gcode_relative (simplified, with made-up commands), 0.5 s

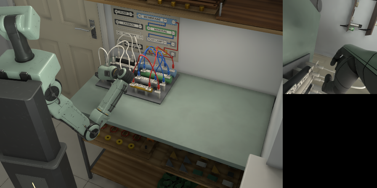R 640 -67 147, 87 20 -45, -21 98 4, 19, tips 22 30 129, 23 83 130, 8 53 89, -14 48 80. Base. Camera -783 -624 1249, 74 18 -65, 21 -98 -4

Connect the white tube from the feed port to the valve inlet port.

G91 G1 X-47.0 Y0.6 Z9.2 A-2.4 B-0.5 C-16.2 S19.7
